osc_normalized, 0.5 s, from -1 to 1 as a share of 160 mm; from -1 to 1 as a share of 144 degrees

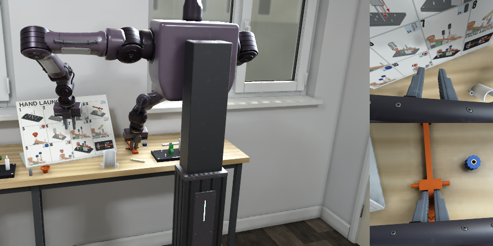R 489 119 17, 41 2 -91, 6 -100 1, 9. L 420 420 172, 36 -8 -93, -23 -97 0, 23. Base. Camera -1239 487 709, 90 -33 -30, -33 -94 5

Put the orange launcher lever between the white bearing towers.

[-0.163, -0.118, 0.407, -0.007, 0.009, 0.056, 1.00, 0.001, 0.002, -0.001, 0.000, 0.000, 0.000, 0.58, 0.000, 0.000, 0.000]
